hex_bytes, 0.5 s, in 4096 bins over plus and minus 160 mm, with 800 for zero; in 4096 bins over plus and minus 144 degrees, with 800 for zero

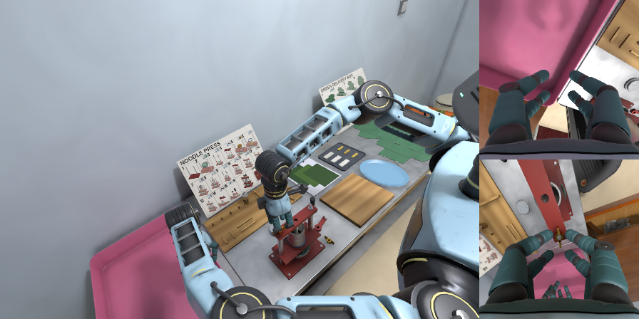R 17 579 418, 0 100 0, 26 0 -97, 16, tips 18 -16 131, 19 16 131, -19 17 131, -19 -16 131. L -226 657 358, 0 100 0, 50 0 87, 28, tips 18 22 131, 19 -22 131, -19 -23 131, -19 23 131. Base. Camera 832, -11 61 79, 98 17 0

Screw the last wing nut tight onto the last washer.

BB984584F7F88055C6D7C800800800800800800800800800800800800800800800800800800BEA800800800800800800800800800800800800800800800
